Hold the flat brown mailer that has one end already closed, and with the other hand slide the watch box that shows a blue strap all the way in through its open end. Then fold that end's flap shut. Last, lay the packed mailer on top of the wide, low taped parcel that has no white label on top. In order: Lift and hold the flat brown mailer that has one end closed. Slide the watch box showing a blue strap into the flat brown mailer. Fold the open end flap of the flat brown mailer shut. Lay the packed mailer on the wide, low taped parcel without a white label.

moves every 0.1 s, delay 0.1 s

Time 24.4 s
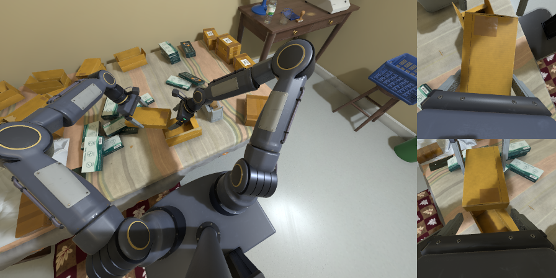C562 R451646359429570504507500600110e554560338 L416647361534594498493500400106e389575285

R494500500
R492499500
R490499500
R484499500
R478499500
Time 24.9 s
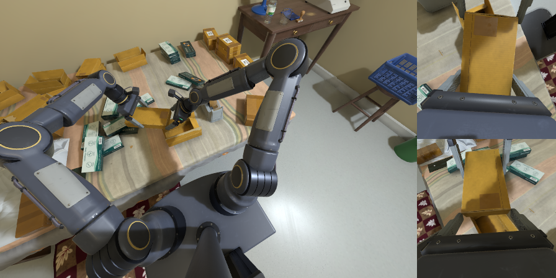C562 R445647359429570505507500600110e548560339 L416647361534594498493500400106e389575285

R474499501
R473499501
R478499501
R484499500
R492499500
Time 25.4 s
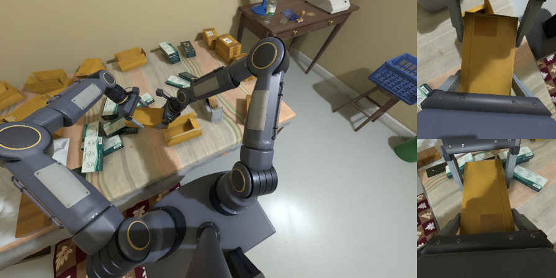C562 R434647360429570505507500600110e538560341 L416647361534594498493500400106e389575285

R497499500
hold
R500499499500500500497
hold
hold
hold
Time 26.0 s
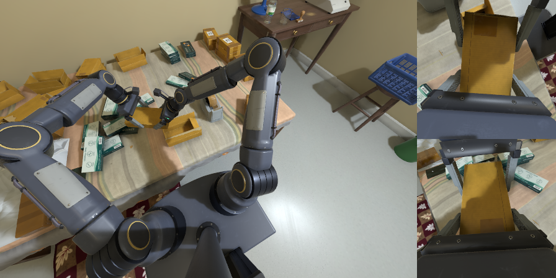C562 R432647360429570505507500600110e536560341 L416647361534594498493500400106e389575285

R501499499500500500497
hold
R501499499500500500497
hold
hold
hold
L500499499500500500504
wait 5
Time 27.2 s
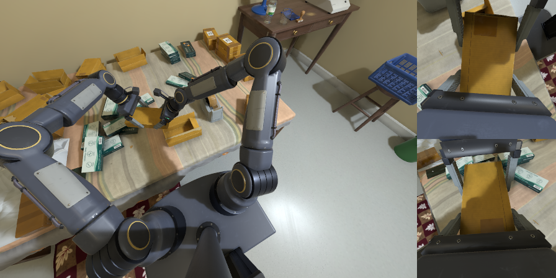C562 R432647360429570505507500600106e536560341 L416647361534594498493500400106e389575285

hold
hold
L500496499
L500491499
L501482499
R502499500501501500500 L501473499
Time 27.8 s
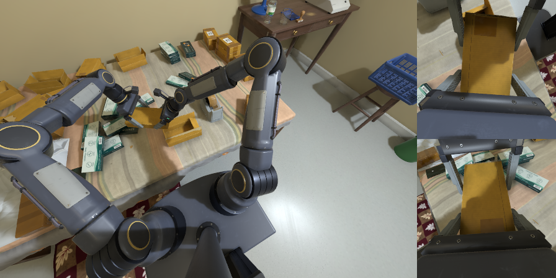C562 R432647360429571505507500600106e536560341 L416646361534594498493500400110e389575285

R510499502501503500500 L500467500
R523499504500507500500 L500465499
R537500508500511501500 L501469499
R548500509500514501500 L501477499
R553501511500516500500 L501488499
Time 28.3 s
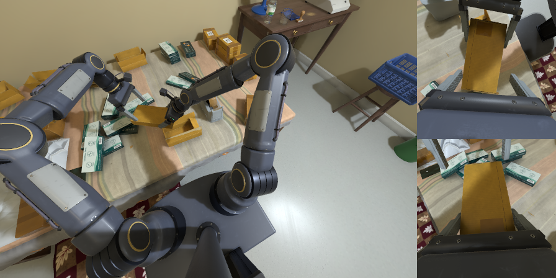C562 R441647362430571512516499599106e541556338 L416630361534594498493500400110e392569284

R555501511500517500500 L501494499
R554501510500516500500 L500498499
R556501511500517500500
R556500511500517500500
R558500511500517500500
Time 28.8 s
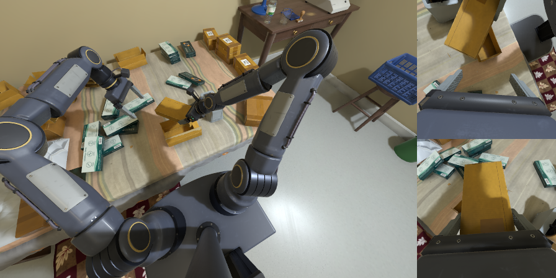C562 R469648368437571531544500590106e555549326 L416627361534594498493500400110e393568284

R557500511500517500500
R558501511500517500500
R555501510500516500500
R555500510500516500500
R556500510500517500500
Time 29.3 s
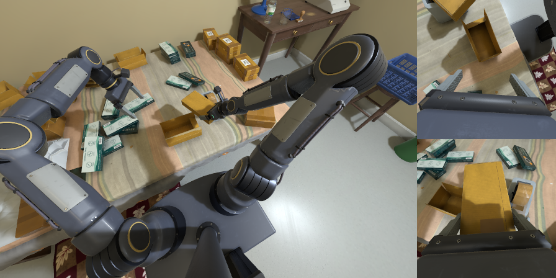C562 R499648374449571549569500572106e568546314 L416627361534594498493500400110e393569284

R558500511501517500500
R557501510501517500500
R558500510500517500500
R559500510500517500500
R560500510500517500500
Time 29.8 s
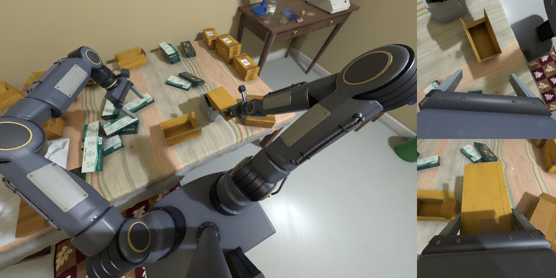C562 R528649379466571562588500548106e575546303 L416627361534594498493500400110e393569284

R558502509500517500500
R557503509501517500500
R555506509501517500500
R553511511500517500500
R549518512500517500500
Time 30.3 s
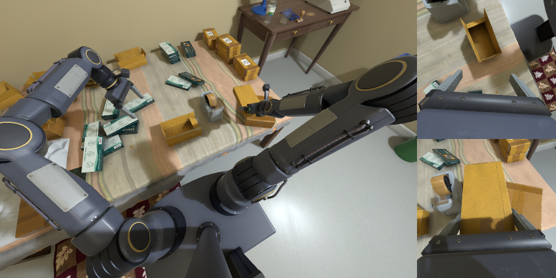C562 R561652385488571570599500517106e580548300 L416627361534594498493500400110e393569284

R545527513501517500500
R536532513501515499500
R524532511500512499500
R513525508500509500500e506520523
R506516504
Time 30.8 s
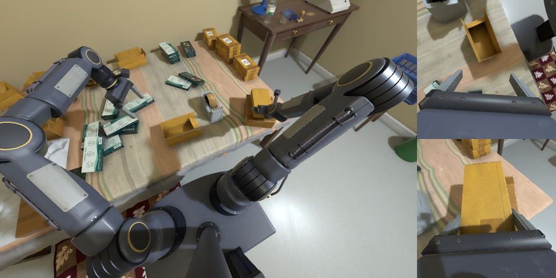C562 R579665391505571570600500492106e583556311 L416627361534594498493500400110e393569284

R503508501501502500500
R501502500501501499500
hold
R498498499500500500500
R499498499
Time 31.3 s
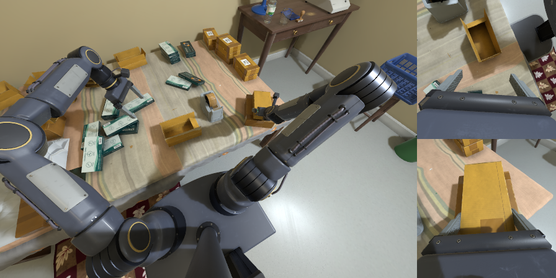C562 R581671393509571570599500487106e585560315 L416627361534594498493500400110e393568284

hold
R500499499
R499501499
R499503499
R500504500
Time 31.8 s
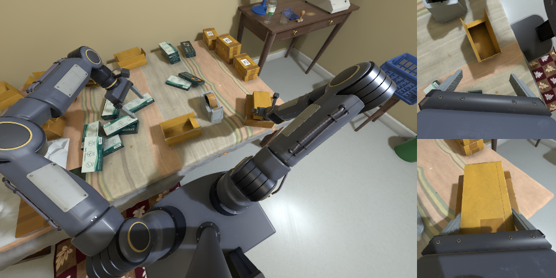C562 R581671393509571570599500487106e585560316 L416627361534594498493500400110e393569284

R500504499
R500503499
R499504499
R500504499
R500498499
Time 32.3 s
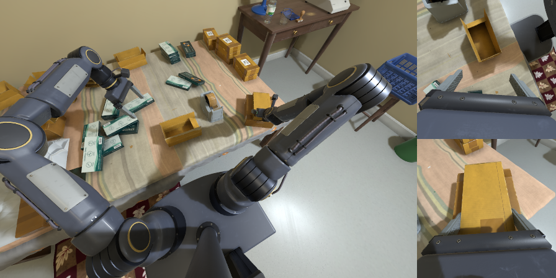C562 R581673393509571570599500487106e586562317 L416627361534594498493500400110e393569284

R500498499
hold
hold
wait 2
R499499499500500500510
hold
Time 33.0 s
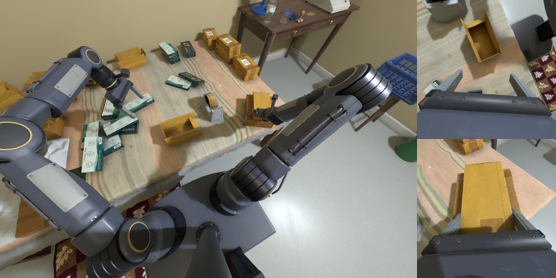C562 R581673393509571570599500487106e586562317 L416627361534594498493500400110e393568284

hold
hold
hold
hold
R500495499
R500490499
